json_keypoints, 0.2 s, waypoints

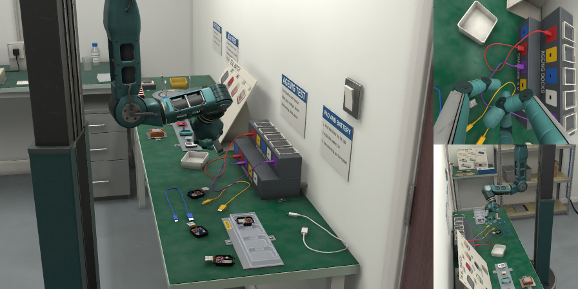R 314 225 130, 28 51 -82, 95 -24 18, 22, tips 0 -19 147, -18 -11 98, -16 9 152. Base. Camera 294 -1477 775, 1 94 -35, 100 -1 1
{"arm": {"points": [280.2, 164.5, 228.1, 294.2, 230.2, 126.5, 334.3, 220.0, 134.1], "thumb": [0.0, -18.9, 146.7], "index": [-18.4, -10.6, 98.5], "middle": [-15.5, 9.0, 152.4]}, "base": [0.0, 0.0, 0.000]}

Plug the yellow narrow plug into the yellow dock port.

{"arm": {"points": [272.0, 155.7, 226.4, 286.3, 222.7, 125.6, 327.3, 217.8, 137.3], "thumb": [0.0, -18.7, 146.6], "index": [-18.6, -10.8, 99.2], "middle": [-16.5, 9.8, 152.7]}, "base": [0.2, 0.0, -0.001]}
